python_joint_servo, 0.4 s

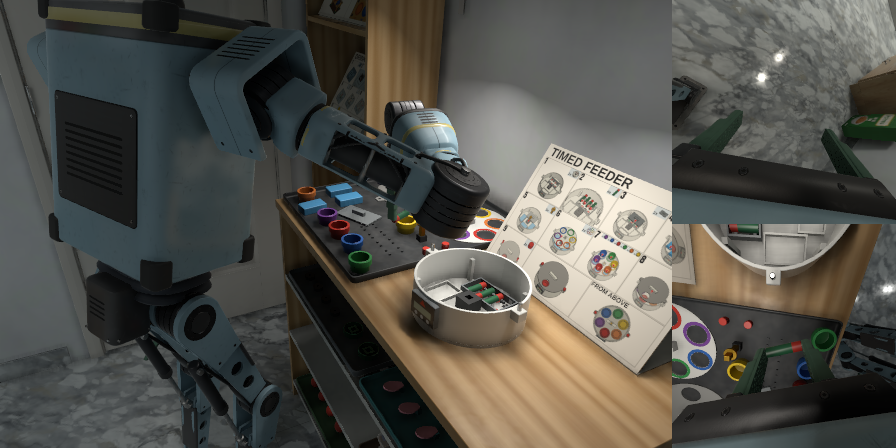R joints 32 67 -26 130 70 -101 -34, 319 -353 942, -2 -2 -100, -99 16 2, 48. L joints 30 19 -119 37 -91 45 -121, -17 321 458, -62 17 -76, -26 87 41, 110. Torso joints 494. Base. Camera -585 -829 1454, 71 52 -47, 58 -81 -1
right.servo_j([0.563, 1.173, -0.462, 2.268, 1.216, -1.761, -0.586])
right.gripper.move(0.048)
left.servo_j([0.520, 0.324, -2.076, 0.639, -1.596, 0.784, -2.117])
left.gripper.move(0.110)
torso.move(0.494)
base.move(0.000, 0.000, 0.000)

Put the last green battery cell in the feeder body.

right.servo_j([0.584, 1.188, -0.489, 2.266, 1.229, -1.743, -0.582])
right.gripper.move(0.044)
left.servo_j([0.515, 0.319, -2.073, 0.627, -1.591, 0.785, -2.126])
